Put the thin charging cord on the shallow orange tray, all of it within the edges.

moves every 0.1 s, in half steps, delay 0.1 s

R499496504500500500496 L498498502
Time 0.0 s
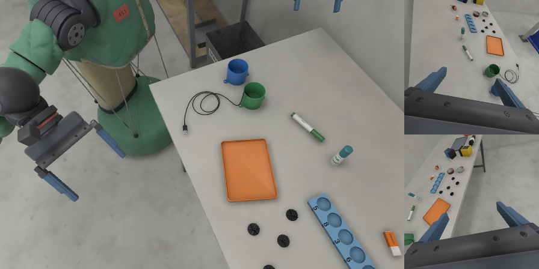C561 R447631296559565452431510429110e318676317 L584633428496568427400496502110e570684556

R505500515500498502500
R516508536501496504494
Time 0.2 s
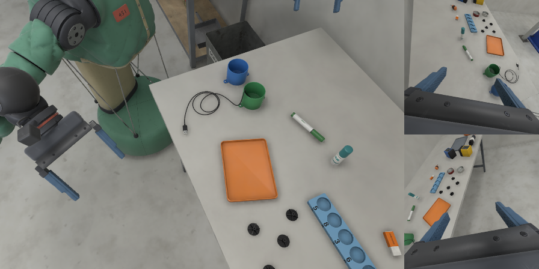C561 R447631297559566453431510428106e318676317 L584633428496568427400496502110e570684556

R528516560503494508500
R537520581504492512494 L501496504
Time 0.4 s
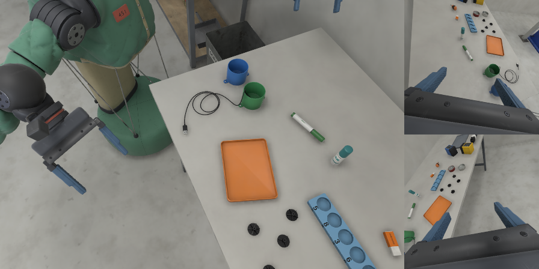C561 R449633301558567454432509427100e318674317 L584633428496568427400496502110e570684556

R543524592504490512500
R544526594506488511493
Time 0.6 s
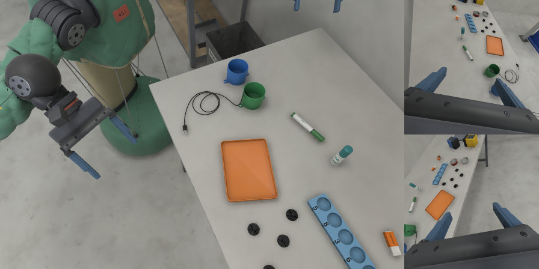C561 R453635310556570457434507425094e319668315 L584633428496568427400496502110e570684556

R544526594506488513500
R545524592506488513493
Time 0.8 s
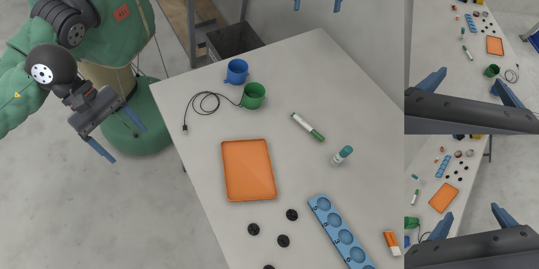C561 R458639320555573460437506423087e321660313 L584633428496568427400496502110e570684555

R553520591506488513500
R562516585506488513493
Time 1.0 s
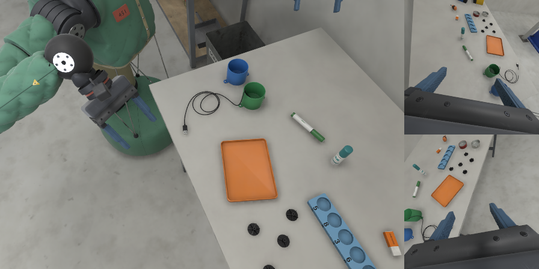C561 R463642330553577464440504420080e323649311 L584633428496568427400496502110e570684555

R566514583506488513500e563342490
R564516583506488511494
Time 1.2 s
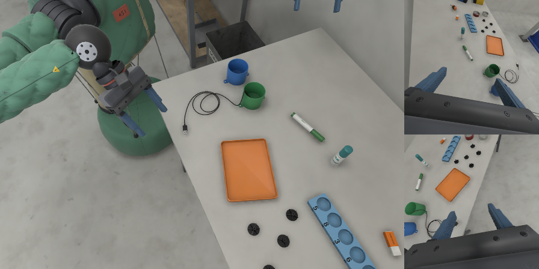C561 R470644338550580467443502418073e328632310 L584633428496568427400496502110e570684555

R560518585506488511500
R556518586506488511494
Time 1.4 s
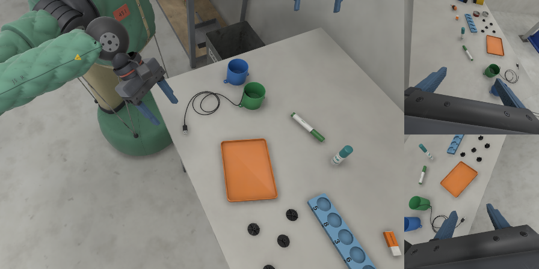C561 R478647349547584472447501415067e339609310 L584633428496568427400496502110e570684555

R553518589506490511500e601380512
R551522593506490511494e612392514
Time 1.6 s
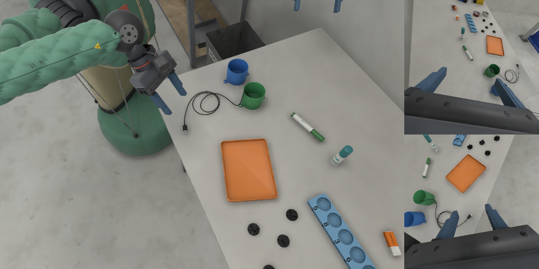C561 R483649356545586474449501414061e344602311 L584633428496568427400496502110e570684555

R546524594506488511500e612408518
R542526595506488511493e615418522
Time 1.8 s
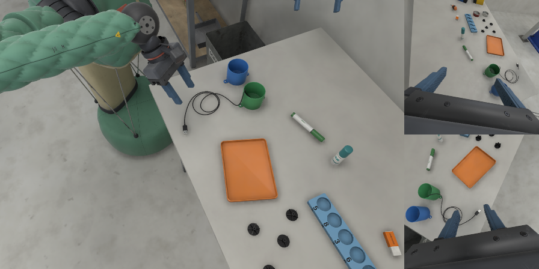C561 R488651366542588477452500412055e355591313 L584633428496568427400496502110e570684555

R535528594506490511500e615430524
R532532598506488511492e622440525
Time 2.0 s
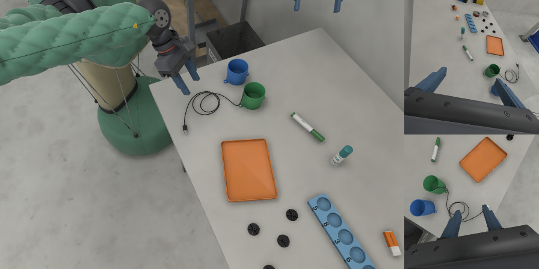C561 R492655376538590480456499410048e366581315 L584633428496568427400496502110e570684555

R525540595506488513500e619454523
R521548592508486513500
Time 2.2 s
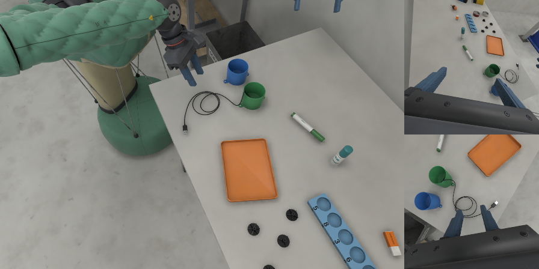C561 R495659386535592484459499409040e378574318 L584633428496568427400496502110e570684555

R523554577508490509500
R526558561
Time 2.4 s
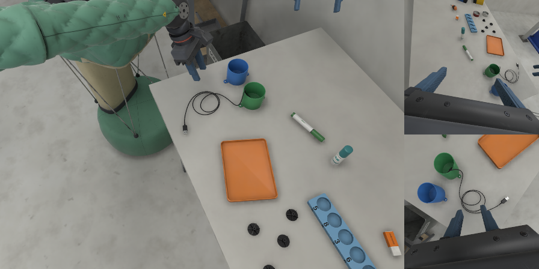C561 R497665395531594487464499407040e390570322 L584633428496568427400496502110e570684555

R526566538500498502500e601508510
R521574517e586552480
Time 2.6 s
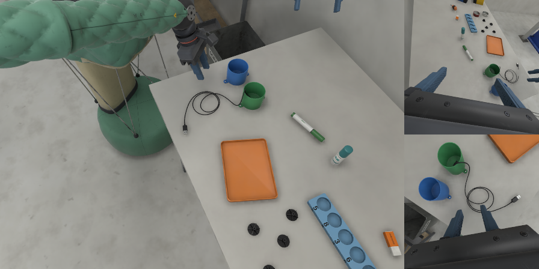C561 R500671401530595488464500407040e401568325 L584633428496568427400496502110e570684555

R514570502e563572465
R507556495502500498500e543554477
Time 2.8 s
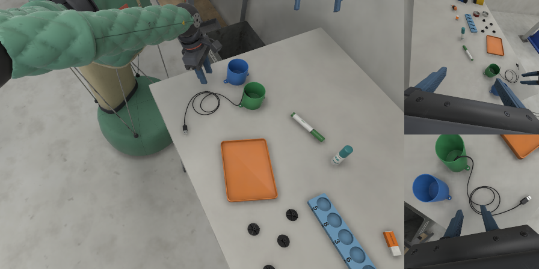C561 R503680402529595488465499406040e410572324 L585633428496568427400496502110e570684555

R503534495
hold
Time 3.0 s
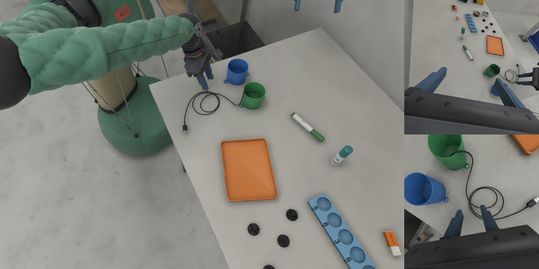C561 R504686401530595489465500406040e414577321 L584633428496568427400496502110e570684555

hold
hold
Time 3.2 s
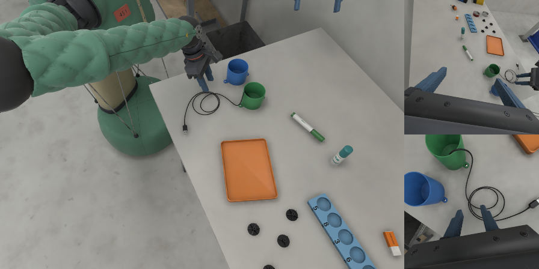C561 R504686401530595489465500406040e415578321 L584633428496568427400496502110e570684555

hold
hold
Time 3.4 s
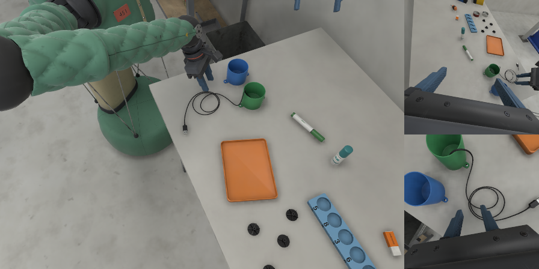C561 R504686401530595489465500406040e415578321 L584633428496568427400496502110e570684555

hold
R496496501
hold
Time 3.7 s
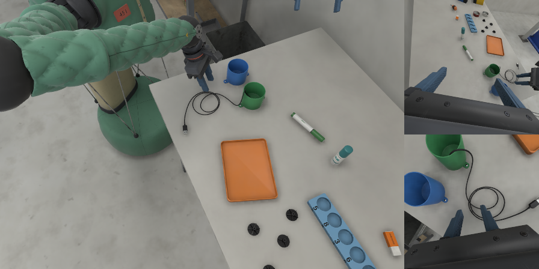C561 R504686401530595489465500406040e415578321 L584633428496568427400496502110e570684555

hold
R500500500500500500497
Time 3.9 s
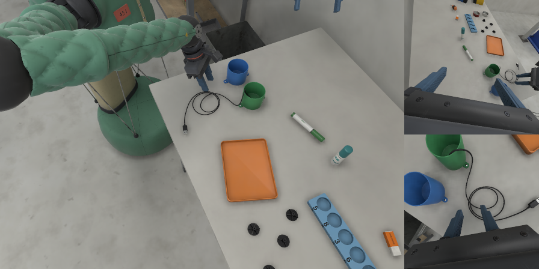C561 R503686401530595489465500406040e414578321 L584633428496568427400496502110e570684555

R510518498
R520538499
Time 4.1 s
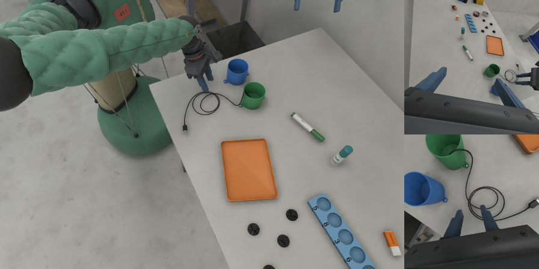C561 R504687401530595489465500406039e415578321 L584633428496568427400496502110e570684555

R526548498e552530498
R524546498e548534496
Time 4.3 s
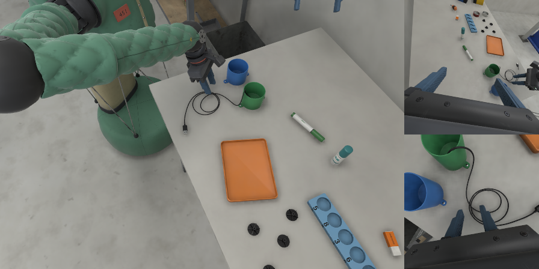C561 R507692401530595489465500406037e418579321 L584633428496568427400496502110e570684555

R512528498
hold
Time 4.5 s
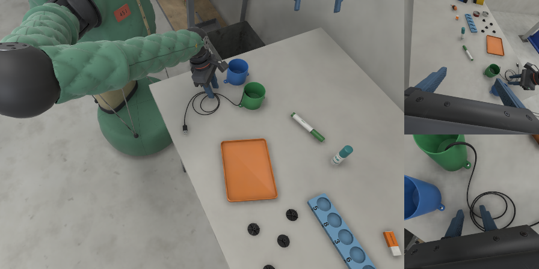C561 R509697401530595489465500406037e423582321 L585633428496568427400496502110e570684555

R498496500500500500497
hold
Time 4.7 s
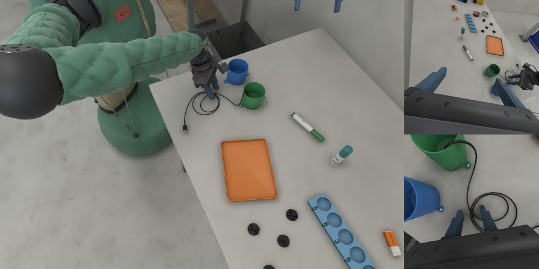C561 R509697400530595489465500406037e424583321 L584633428496568427400496502110e570684555

L498498500
hold
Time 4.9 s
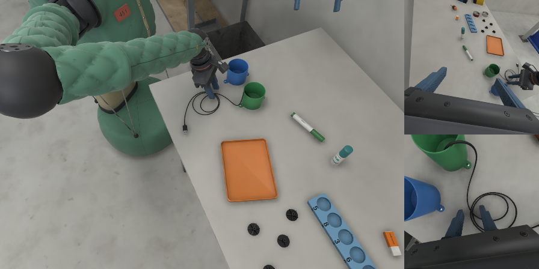C561 R509697401530595489465500406034e424583321 L584633428496568427400496502110e570684555

hold
hold
hold
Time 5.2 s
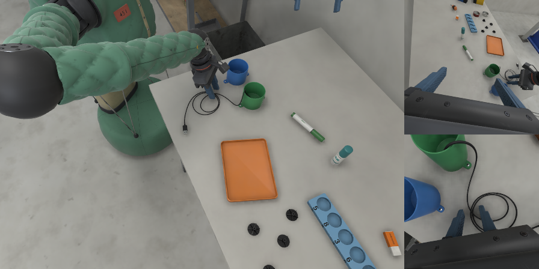C561 R509697400530595489465500406034e424583321 L584633428496568427400496502110e570684555

R498502502
R498506502
R498510500
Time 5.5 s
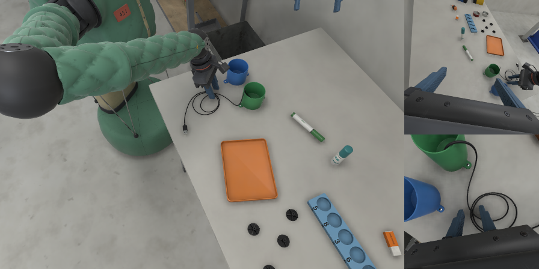C561 R509697401530595489465500406034e424583321 L584633428496568427400496502110e570684555

R498510500
R498498500
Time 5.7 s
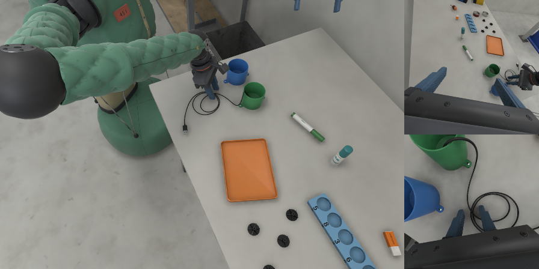C561 R509698401530595489465500406034e425584321 L584633428496568427400496502110e570684555

hold
hold
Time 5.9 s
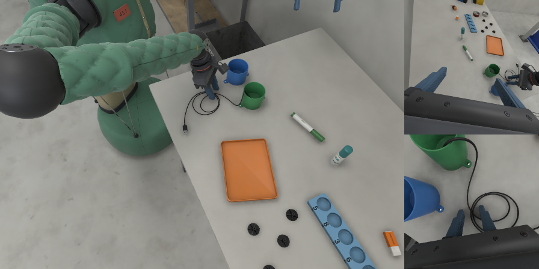C561 R509698401530595489465500406034e425583321 L584633428496568427400496502110e570684555

hold
hold
hold
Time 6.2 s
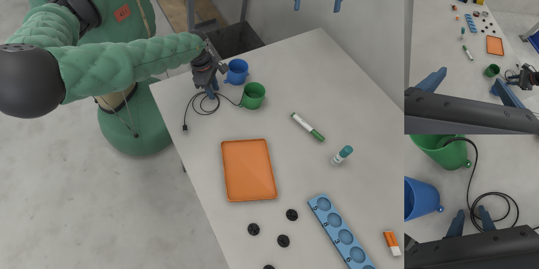C561 R509698401530595489465500406034e425583321 L584633428496568427400496502110e570684555

R498498500500500498466
hold
R498498500500500500500
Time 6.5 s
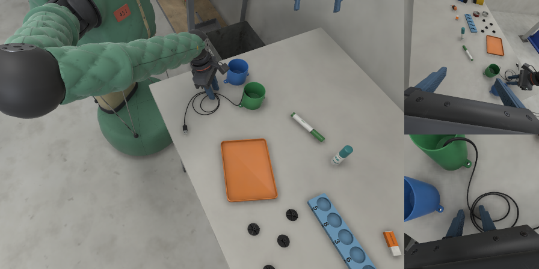C561 R509698401530595489465500406034e425583321 L584633428496568427400496502110e570684555

hold
hold
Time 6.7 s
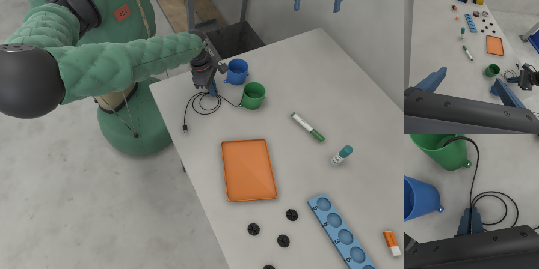C561 R509698401530595489465500406003e425583321 L584633428496568427400496502110e570684555

hold
hold
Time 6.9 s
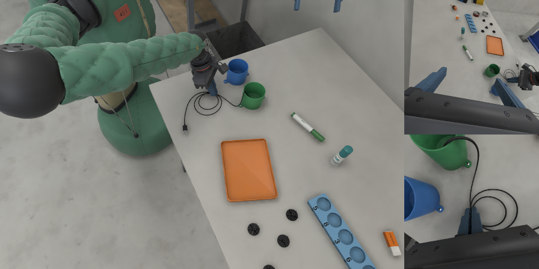C561 R509698401530595489465500406003e425583321 L584633428496568427400496502110e570684555

hold
R502482498
R506462497
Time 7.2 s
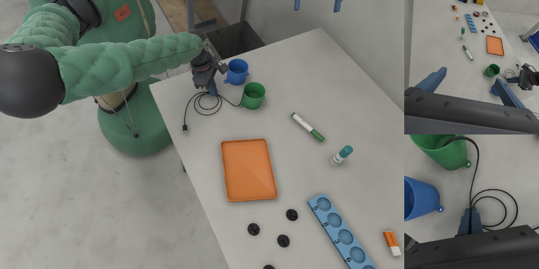C561 R509698401530595489465500406003e425583321 L584633428496568427400496502110e570684555

R510440496e483482505
R514426498e479478505
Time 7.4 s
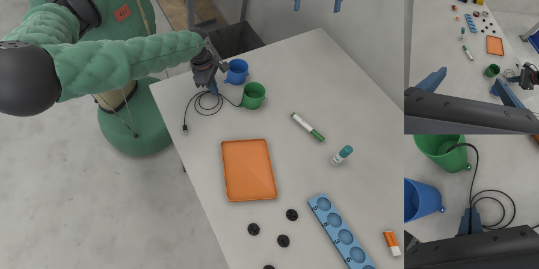C561 R510695400530595489465500406003e423581321 L584633428496568427400496502110e570684555

R516420497e479476507
R517418495500502500500e482474511
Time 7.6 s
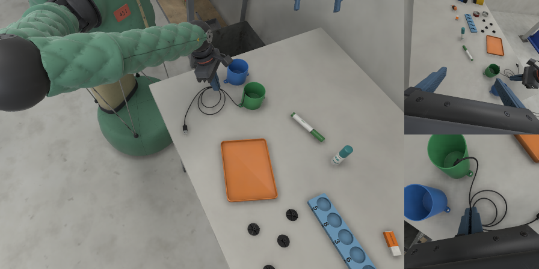C561 R512687400530595489465500406003e420578322 L584633428496568427400496502110e570684555

R521410493498504500500e484472513
R523406492498506500500e486470516
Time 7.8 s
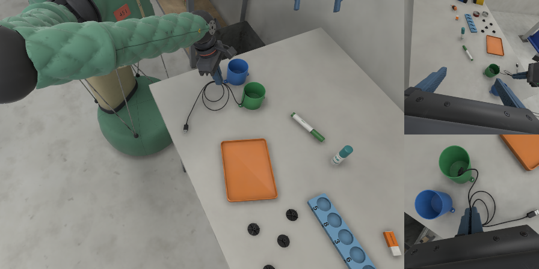C561 R514679399530595489464500407003e417575323 L584633428496568427400496502110e570684555

R525402492498508500500e491468520
R525400492496508503500e498468523
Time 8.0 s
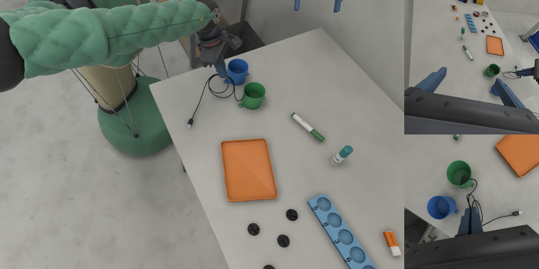C561 R516669399530595487462499407003e414571325 L584633428496568427400496502110e570684555

R525398494496510503500e503474520
R527400494496510501500e513500504
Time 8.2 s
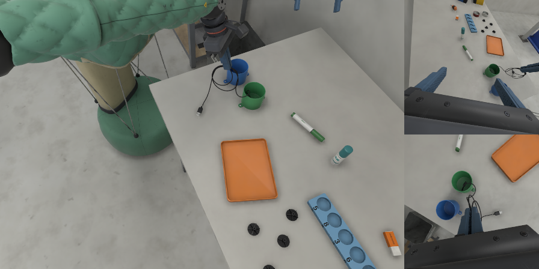C561 R519658398528595485460498409003e412567327 L584633428496568427400496502110e570684555

R527398492496510501500e517502503
R528398487496510503500e515486516
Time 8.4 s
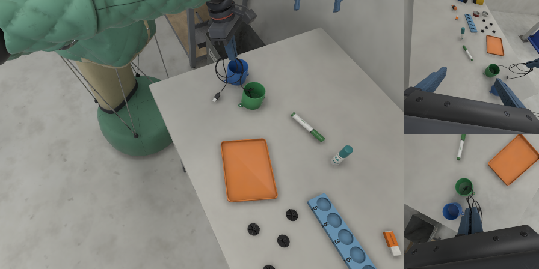C561 R522647397527595483456497410003e412565328 L584633428496568427400496502110e570684555

R526400484496510503500e512474524
R525402478496510501500e510474525
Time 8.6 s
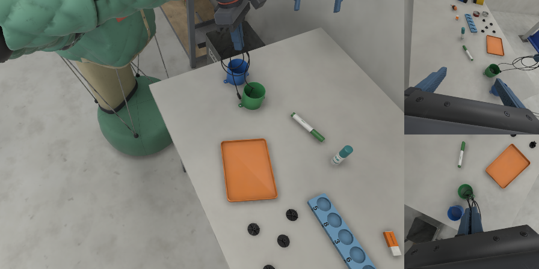C561 R526636396526595481453495412003e412564330 L584633428496568427400496502110e570684555

R522416460494512501500e507482517
R519434440494512503500
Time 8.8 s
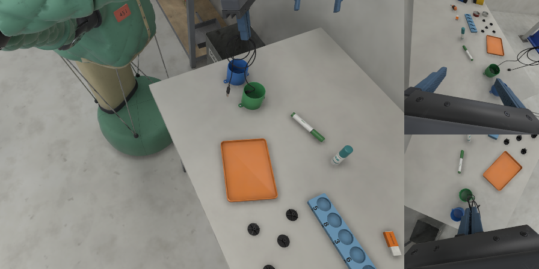C561 R529626393524595479450494414003e412560333 L584633428496568427400496502110e570684555

R512460421496512503500
R505482408496512501500
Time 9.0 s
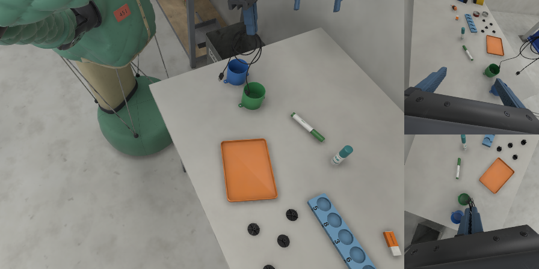C561 R531619388522595476446492416003e411559334 L584633428496568427400496502110e570684555

R501502403494510501500
R499510403494510501500e496530474
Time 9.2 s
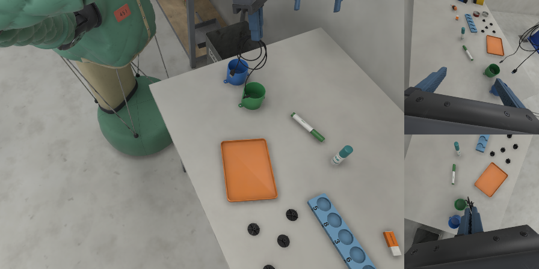C561 R532617378521594474442491419003e409560332 L584633428496568427400496502110e570684555

R497514405496510501500
R497516403496510501500
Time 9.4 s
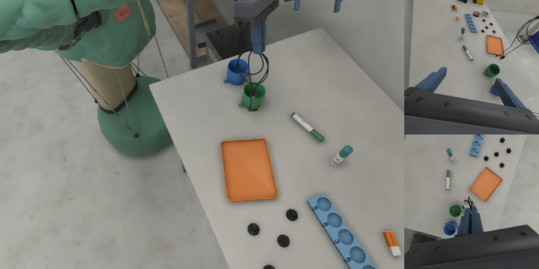C561 R532618368519594472440489421003e407562330 L584633428496568427400496502110e570684555

R497516403496510503500
R497514403496510503500
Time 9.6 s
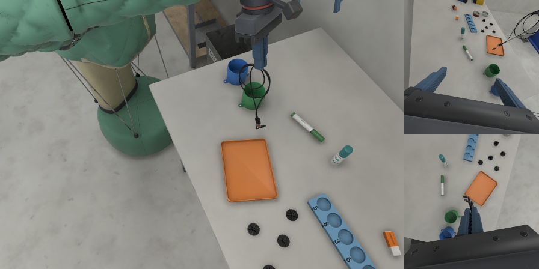C561 R532620357518594470437488423003e404565327 L584633428496568427400496502110e570684555

R497514405496510501500e503530479
R497514407494510501500e505530479
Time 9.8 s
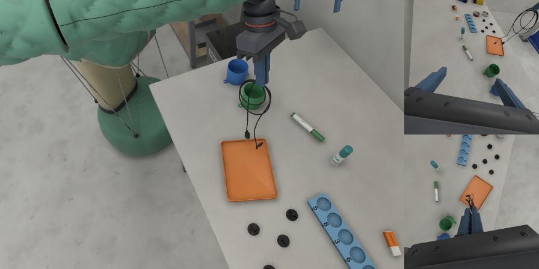C561 R532622346515594469434486426003e403567325 L584633428496568427400496502110e570684555

R497514407494508501500
R498514409496508501500
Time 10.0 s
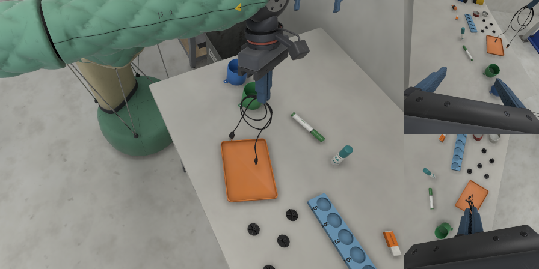C561 R532624336514593467432485429003e401570323 L584633428496568427400496502110e570684555

R498512425496508501500
R498506448496506501500
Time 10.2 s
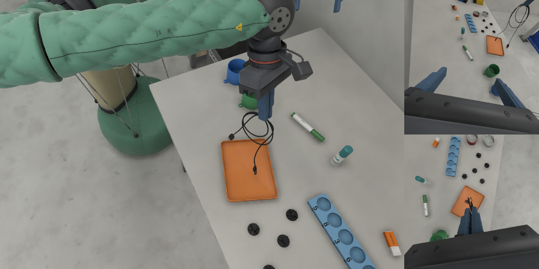C561 R532626326513593465430484431003e400573321 L584633428496568427400496502110e570684555

R498500474
R497496494
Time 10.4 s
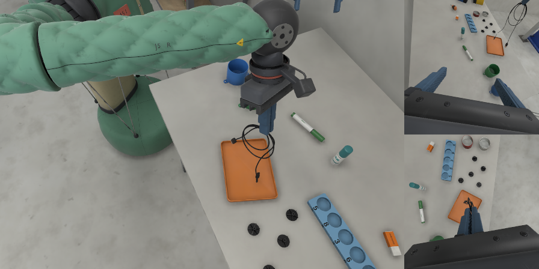C561 R533627320511593464428483433003e400574320 L584633428496568427400496502110e570684555

hold
R498496502
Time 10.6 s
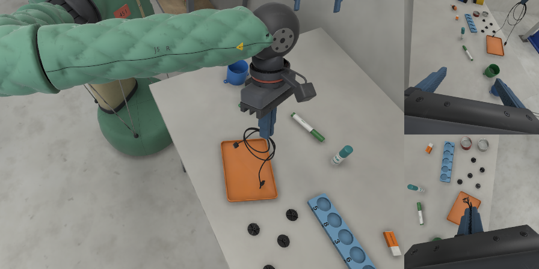C561 R532627318511592464428482433003e400574320 L584633428496568427400496502110e570684555

hold
hold
